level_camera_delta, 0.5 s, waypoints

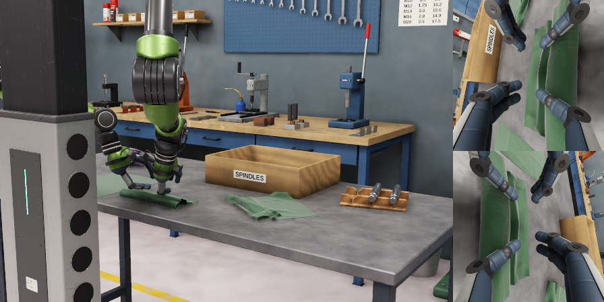R -169 401 1701, 6 62 78, 41 -73 55, 23, tips 0 -21 146, 12 19 146, -12 19 147. L -242 402 1757, 73 62 28, -41 73 -54, 22, tips 0 20 145, 12 -19 147, -12 -20 146. Base. Camera 458, 0 17 99, 100 0 0

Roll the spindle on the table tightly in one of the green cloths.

R509509512500500500500t500500500i500501500m500500500 L509508511500500500501t500500500i500500500m500500500 B500500500
